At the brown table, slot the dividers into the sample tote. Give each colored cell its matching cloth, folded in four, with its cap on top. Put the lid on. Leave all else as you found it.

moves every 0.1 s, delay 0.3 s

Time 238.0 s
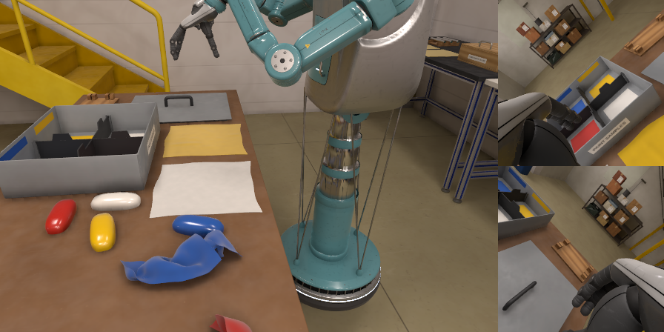C529 R453547643500600499402500479031t515523625i521570626m504570625e535536665 L461551512500600500599500513096t515512623i521394624m504394625e522552476

hold
R501503494m500501500 L500503500t500499500i500501500m500501500
R501506488t500494500i500506500m500506500 L500508500t500494501i500506501m500507500e502501493
R501510481500501500500t500490500i500510500m500511500 L501512499t500489501i500511501m500512500e503502486
R502513475500502500500 L501515498t500485501i500514501m500512500e504502484
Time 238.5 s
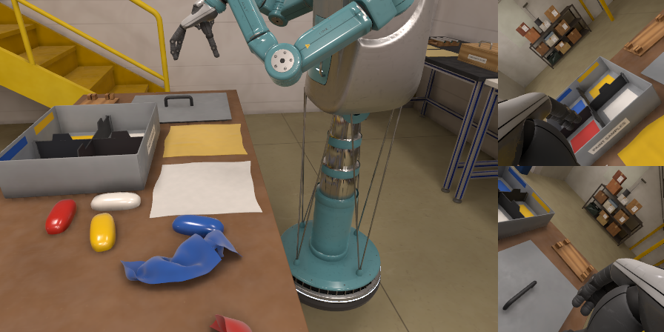C529 R453547642500600499402500479031t515523625i521570626m504570625e535536665 L461551512500600500599500513096t515512623i521394624m504394625e522552476

R503518468500502500500 L501520498500501500500t500487500i500512500m500512500e506504483
R503520462500502500500 L502524498t500488500i500511500m500512500e508504482
R503522460500502500500 L502526498t500494500i500510500m500512500e509505483
R503521459500502500500 L502526498t500494500i500505500m500505500e510508487
R503522459500502500500 L502526498t500499500i500500499m500500499
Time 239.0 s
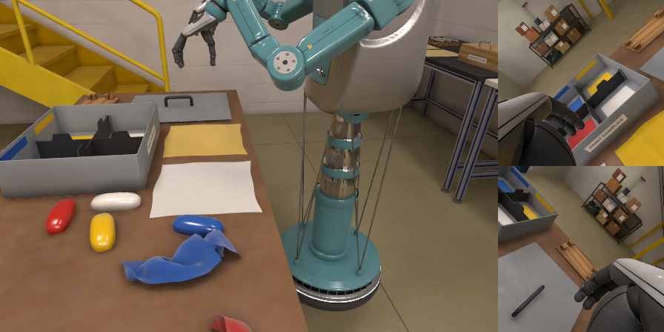C529 R453553632500600500402500481051t515514625i521580626m504580626e534540663 L461558511500600500599500512072t515496624i521410626m504408625e524553470

R503521460500502500500 L501525498501501500500t500492500i500503500m500501500
R503521460 L501526498t500499500i500502500m500502500
R504521459500502500500 L502526498500501500500t500496500i500504500
R504521459 L502526498t500501500i500499500
R503521460500502500500 L502526498i500499500
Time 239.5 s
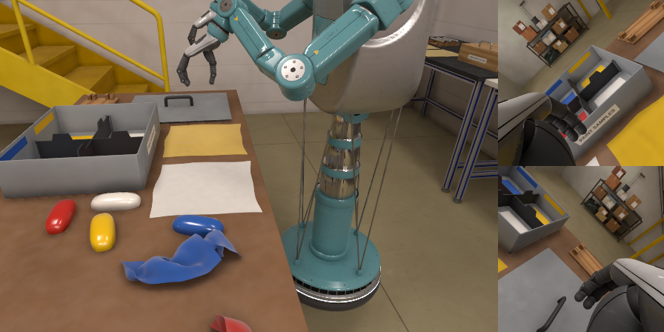C529 R455564611500600500401500485052t515514625i521580626m504581626e530549654 L462571510500600500599500511055t515488624i521418625m504417625e529557464

R503522460500502500500 L502526498
R503522460500502500500 L502525499500501500500
R503522460500502500500 L501525498
R503523461 L501526498
R504527464500501500500 L501526499
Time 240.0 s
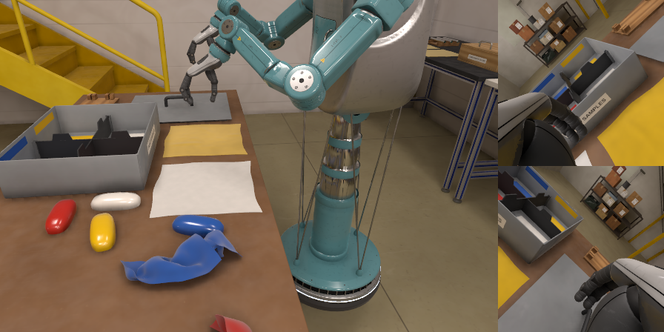C529 R456575589500600500401500488052t515514625i521580626m504581626e525558641 L463585509500600500599500510052t515486624i521420625m504419625e535563463

R504531468 L501526500
R503534470 L501525500
R503535472 L501526500
R503538478 L500525500
R502539484 L500525500
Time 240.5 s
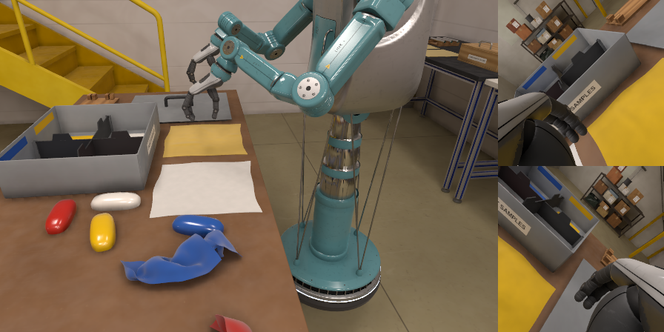C529 R458589570501600501400501491052t515514625i521580626m504581626e524565627 L463598509501600500600499510052t515487624i521420625m504419625e540567462

R501536492 L500522500
R500531497 L500519500
R500525500 L500514500
R501518500 L500509500
R500509500 L500505500
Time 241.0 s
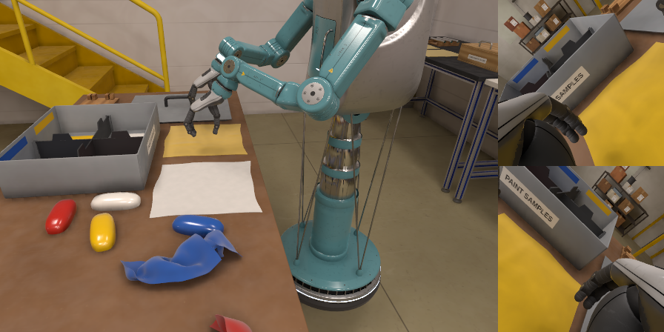C529 R459608560501600501400501491052t515514625i521580626m504581626e528571619 L464611509501600500600499510052t515487624i521420625m504419625e544570463

hold
hold
hold
R500506500499500501500 L500506500500501501500
R500513500e502501502 L500513500
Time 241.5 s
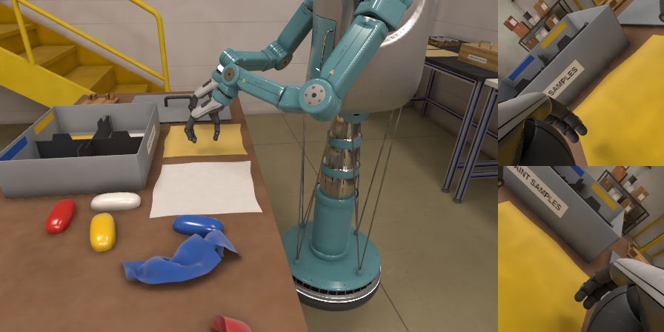C529 R459616559500600500400500491052t515514625i521580626m504581626e530573618 L464616509500600500600500510052t515487624i521420625m504419625e545571464

R500517501500500501500 L500517500500500501500
R499515501 L499516500
R500510500 L499510500500500501500
hold
hold
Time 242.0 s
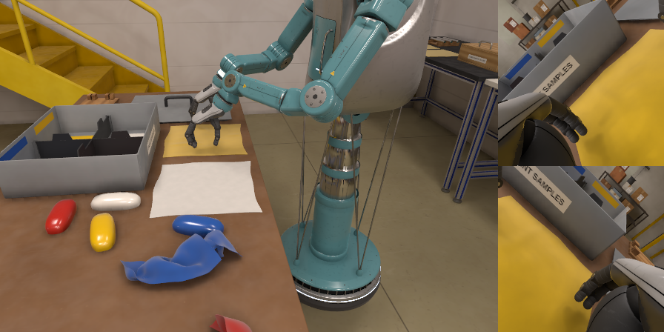C529 R459621560499600500400499491052t515514625i521580626m504581626e531573619 L463621509499600500600501509052t515487624i521420625m504419625e546572465

hold
R500501500
R500502500 L500501500
R500503500 L500502500
R500503500 L500502500
R500503500 L500502500
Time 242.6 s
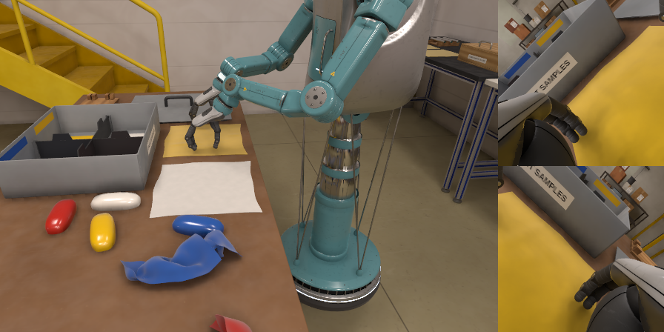C529 R459623560499600500400499491052t515514625i521580626m504581626e531573618 L463623509499600500600501509052t515487624i521420625m504419625e546572465

R500503500
R500503500 L500502500
R500503500 L500502500
R500503500 L500502500
R500502500 L500502500
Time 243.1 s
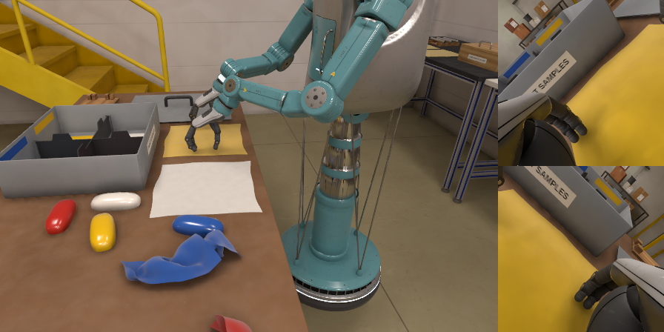C529 R459625560499600500400499491052t515514625i521580626m504581626e532574618 L463624509499600500600501509052t515487624i521420625m504419625e546573465

L500502500
hold
hold
hold
R500502500t500506500i500495500m500495500 Lt500495500i500505500m500505500
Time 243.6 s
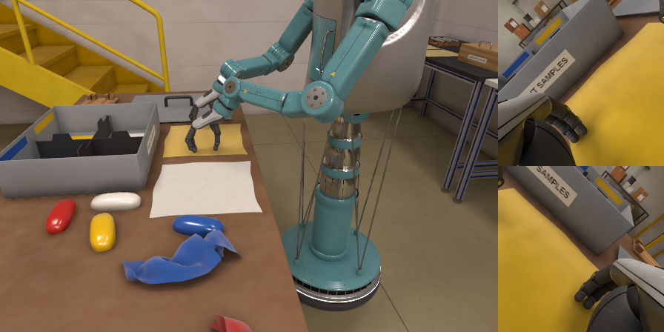C529 R459625560499600500400499491052t515514625i521580626m504581625e532574618 L463625509499600500600501509052t515487624i521420625m504419625e546573466

hold
R500503500i500495500m500495500 Lt500495500i500505500m500505500
Rt501505500i500494500m500495500 L500501500t500496500i500505500m500505500
Rt501505500i500494500m500495500 Lt500496500i500505500m500505500
Ri500494500m500495500 Lt500496500i500505500m500505500
R500503501500501501500t501505500i500493500m500495500 Lt500496500i500505500m500505500
Rt501505500i500493500m500495500 Lt499496500i500505500m500505500
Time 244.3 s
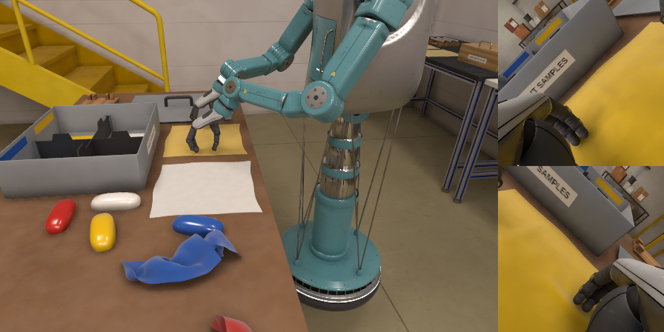C529 R459625559499600500400499490042t514517625i521574626m504575625e532574617 L463625509498600500600502509041t516481625i521426625m504425625e546573466

Rt500506500i500493500m500495500 Lt499495500i500505500m500505500
Rt500506500i500493500m500494500 Lt500495500i500505500m500505500
Rt500507500i500493500m500494500 Lt500495500i500505500m500505500
R500503501t500507500i500493500m500494500 Lt500495500i500505500m500505500
Rt501508499i500493499m500494499 Lt500495500i500505500m500505500
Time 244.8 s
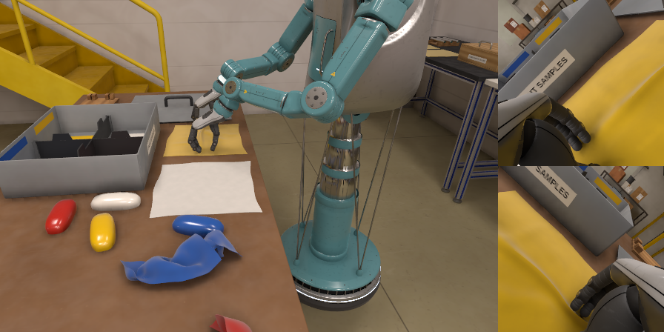C529 R459625559499600500400499491030t515520625i521563626m504567625e532574617 L463625509499600500600501509027t515475625i521434625m504433625e547573466

Rt501508499i500493499m500494499 Lt500495500i500505500m500505500
Rt500507499i500493499m500495500 L500501500t500495500i500505500m500505500
Rt500506500m500496500 L500502500t500495500i500506500m500505500
Rt500505500i500495499m500495500 Lt500494500i500506500m500505500
Rt500505500m500495500 L500503500t500494500i500506500m500505500
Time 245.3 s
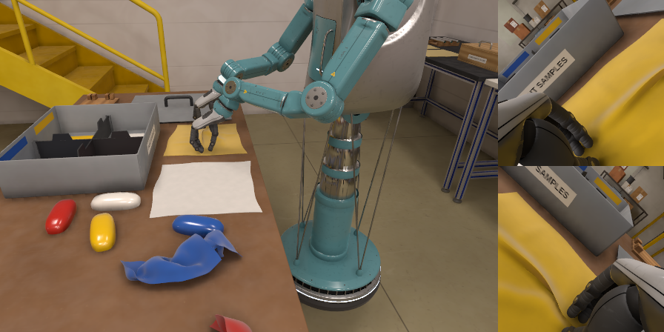C529 R459625559499600500400499491012t515528625i521553626m504557625e532574617 L463625509499600500600501509011t515468625i521441626m504441625e547573466

Rt500506499m500495500 Lt500494500i500506499m500505500
R500504500t500507500m500495500 Lt500493500i500505499m500505500
Rt500507500 Lt500493500m500505500
Rt501507500 Lt500493499i500502500m500501500
R500504501t501509499 Lt502482494i498512495m500506497
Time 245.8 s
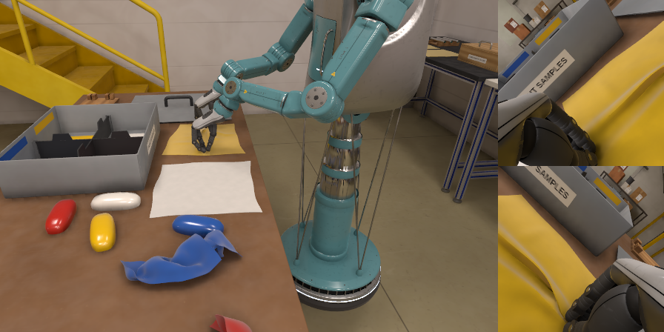C529 R459625559498600500400498491000t515534625i521547625m504551625e532574617 L463625509498600500600502509000t515461625i521449626m504449626e547573466

Rt501507498i500501500 Lt504468486i497521490m501511494
Rt502519493i499492497m501494497 Lt505459479i496526486m501514492
R500503501t504530486i497483492m502489494 Lt506460479i497525486
Rt505537480i496476487m502487492
R500503501m502490494
